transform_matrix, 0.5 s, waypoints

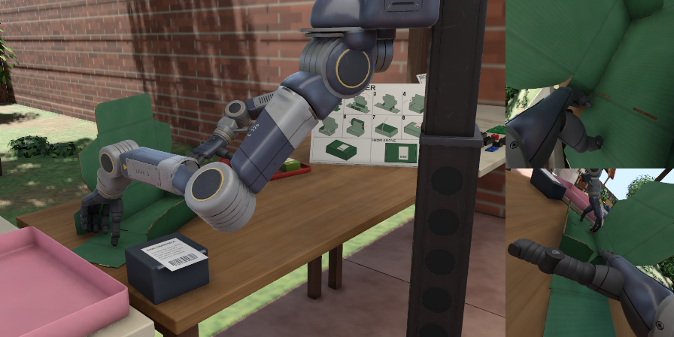R 534 -186 815, 9 19 -98, 40 89 21, 96, tips 123 4 33, 27 143 98, 5 154 101, -19 144 98, -38 122 87. L 608 193 797, 7 8 -99, -83 56 -1, 69, tips 14 -8 124, 21 -83 125, 4 -101 125, -13 -103 120, -27 -88 109. Base. Camera -80 1062 1255, 34 -90 -28, -94 -34 -3
right matrix: -0.914 0.397 0.088 0.534 0.407 0.893 0.193 -0.186 -0.002 0.212 -0.977 0.815; gripper: 0.096; thumb: 0.123 0.004 0.033; index: 0.027 0.143 0.098; middle: 0.005 0.154 0.101; ring: -0.019 0.144 0.098; little: -0.038 0.122 0.087
left matrix: -0.552 -0.831 0.069 0.608 -0.827 0.556 0.080 0.193 -0.105 -0.013 -0.994 0.797; gripper: 0.069; thumb: 0.014 -0.008 0.124; index: 0.021 -0.083 0.125; middle: 0.004 -0.101 0.125; ring: -0.013 -0.103 0.120; little: -0.027 -0.088 0.109
base: 0.000 0.000 0.000

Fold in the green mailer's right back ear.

right matrix: -0.913 0.401 0.071 0.536 0.408 0.896 0.175 -0.187 0.007 0.189 -0.982 0.811; index: 0.026 0.143 0.098; middle: 0.000 0.151 0.105; ring: -0.015 0.136 0.107; little: -0.038 0.123 0.086
left matrix: -0.552 -0.832 0.057 0.607 -0.827 0.555 0.086 0.194 -0.103 0.000 -0.995 0.786; gripper: 0.081; thumb: 0.015 -0.009 0.124; index: 0.021 -0.084 0.125; middle: 0.005 -0.128 0.119; ring: -0.016 -0.130 0.109
